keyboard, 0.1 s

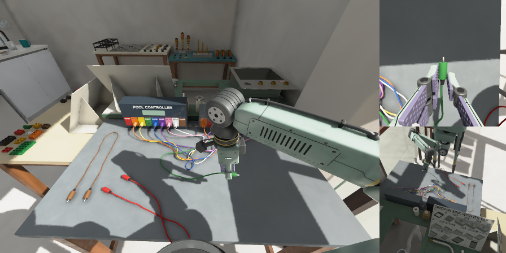R 125 413 274, 19 98 -2, -9 0 -100, 14. Base. Camera 516, 0 63 78, 100 0 0

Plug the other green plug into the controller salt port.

> a21 w16 q6 x14
